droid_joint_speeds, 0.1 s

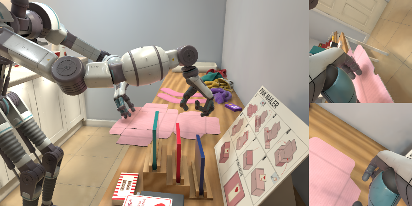R joints 87 14 -44 52 37 -83 26, 952 -129 111, -30 2 -95, 95 -5 -30, 35, tips 23 20 140, 23 96 141, 8 54 92. L joints 64 49 -65 118 58 -43 -43, 613 46 35, 49 -8 -87, 8 100 -5, 82, tips 21 -7 153, 30 -109 155, 6 -109 155. Torso joints 478. Base. Camera 935 -1097 476, -15 94 -32, 99 16 -1

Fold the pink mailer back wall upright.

[0.03, -0.07, -0.01, -0.20, -0.02, 0.12, -0.06, 0.71, 0.000, 0.000, 0.000, 0.000, 0.000, 0.000, 0.000, 0.000, 0.000, -0.06, -0.02, -0.03, -0.06, -0.07, 0.06, -0.03, 0.31, 0.000, 0.000, 0.000, 0.000, 0.000, 0.000, 0.000, 0.000, 0.000, 0.000, 0.000, 0.000, 0.00]
